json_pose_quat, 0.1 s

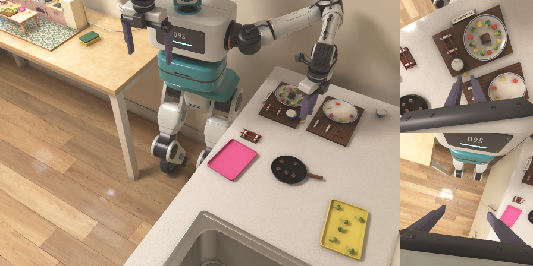R 373 4 278, 0 0 -100, 0 100 0, 128. L 191 519 49, 0 0 -100, -92 38 0, 25. Base. Camera 1239 559 991, -63 -27 -73, -40 92 0
{"right": {"position": [0.373, 0.004, 0.278], "rotation": [0.000, 0.001, 1.000, 0.001], "gripper": 0.128}, "left": {"position": [0.191, 0.519, 0.049], "rotation": [0.001, -0.556, 0.831, 0.000], "gripper": 0.025}, "base": [0.000, 0.000, 0.000]}

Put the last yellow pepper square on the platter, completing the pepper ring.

{"left": {"position": [0.192, 0.522, 0.041], "rotation": [0.001, -0.585, 0.811, 0.000]}}
